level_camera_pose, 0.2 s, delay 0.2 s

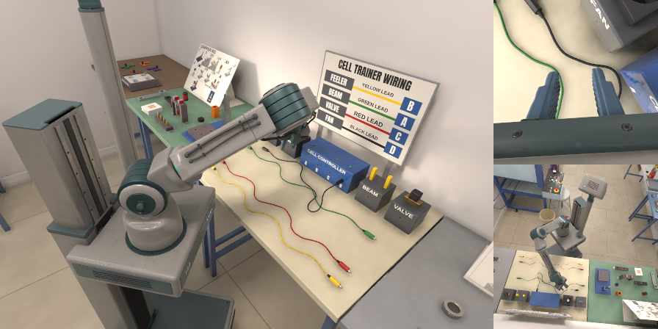R 190 607 969, -7 91 40, 98 0 18, 34. Base. Camera 1555, 2 59 81, 100 -4 0
R547652492493591540598500518034 B500500500

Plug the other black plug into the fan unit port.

R536655505481591536588500547034
